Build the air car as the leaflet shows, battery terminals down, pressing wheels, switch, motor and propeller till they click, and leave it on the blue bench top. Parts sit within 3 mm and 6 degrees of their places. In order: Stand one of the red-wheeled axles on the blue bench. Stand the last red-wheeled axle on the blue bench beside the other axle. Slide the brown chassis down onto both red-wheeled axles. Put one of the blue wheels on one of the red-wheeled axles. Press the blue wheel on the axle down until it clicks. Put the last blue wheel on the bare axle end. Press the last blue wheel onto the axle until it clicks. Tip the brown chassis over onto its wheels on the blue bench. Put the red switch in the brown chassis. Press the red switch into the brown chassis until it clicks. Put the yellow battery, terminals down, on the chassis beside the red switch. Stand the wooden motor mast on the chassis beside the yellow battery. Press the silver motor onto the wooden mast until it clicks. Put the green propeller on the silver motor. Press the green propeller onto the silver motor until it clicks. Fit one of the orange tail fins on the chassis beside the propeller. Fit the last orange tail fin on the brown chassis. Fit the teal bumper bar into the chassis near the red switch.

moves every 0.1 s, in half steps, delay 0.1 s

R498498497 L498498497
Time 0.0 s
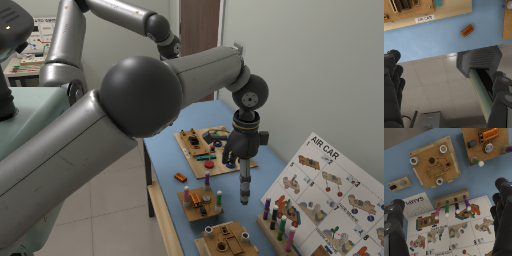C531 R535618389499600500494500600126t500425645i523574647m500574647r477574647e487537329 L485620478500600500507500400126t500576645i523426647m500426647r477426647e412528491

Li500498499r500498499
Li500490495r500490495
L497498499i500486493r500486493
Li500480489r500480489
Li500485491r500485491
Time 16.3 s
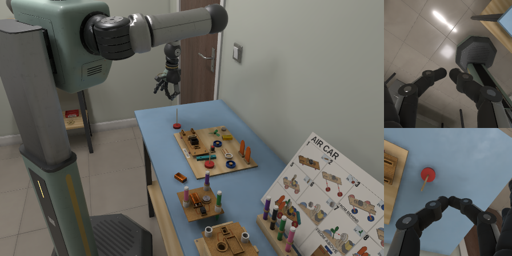C531 R477647569495600504425493566000t500493644i523588640m500507646r477588640e522545508 L362587623500600499580500440003t500511645i523399631m500491646r477399631e305494578

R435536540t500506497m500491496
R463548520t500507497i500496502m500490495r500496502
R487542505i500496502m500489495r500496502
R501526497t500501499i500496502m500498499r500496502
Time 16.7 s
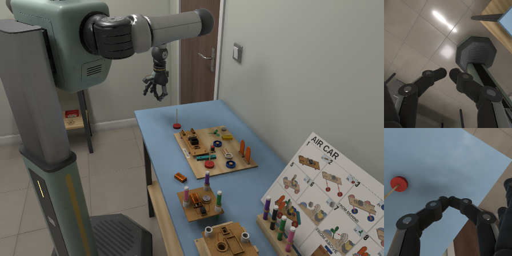C531 R465654577495600504425493566000t500493644i523583643m500506645r477583643e512552523 L362587623500600499580500440003t500511645i523399631m500491646r477399631e305494578

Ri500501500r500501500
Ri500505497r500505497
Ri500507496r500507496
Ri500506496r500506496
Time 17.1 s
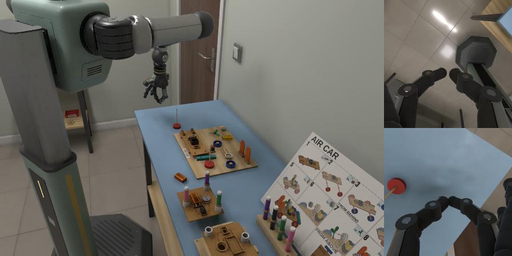C531 R465657577495600504425493566000t500492644i523584642m500507646r477584642e511554523 L362587623500600499580500440003t500511645i523399631m500491646r477399631e305494578

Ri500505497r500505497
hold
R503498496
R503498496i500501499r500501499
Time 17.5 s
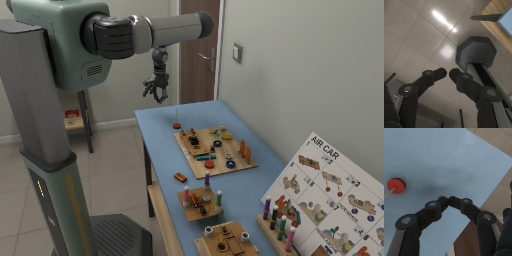C531 R465657577494600504425493566000t500492644i523590639m500507646r477590639e511554523 L362587623500600499580500440003t500511645i523399631m500491646r477399631e305494578

hold
hold
R501488497t500501500i500502499m500498499r500502499
R503478494t500496500i500506496m500503500r500506496
R521474479t500491501i500510493m500508501r500510493e521478479
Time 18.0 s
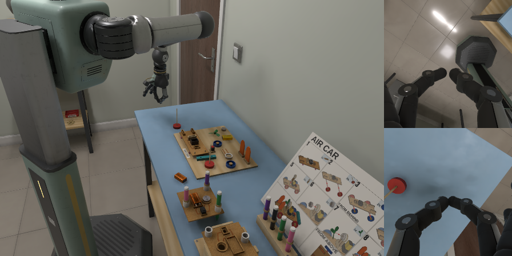C531 R465656577495600504425493566000t500492644i523591638m500507646r477591638e512553523 L362587623500600499580500440003t500511645i523399631m500491646r477399631e305494578

R542476461t500490501i500510492m500509501r500510492e534478458
R566480445t500493501m500506501e546480438
R578488434e551488424
R574490436e549486420
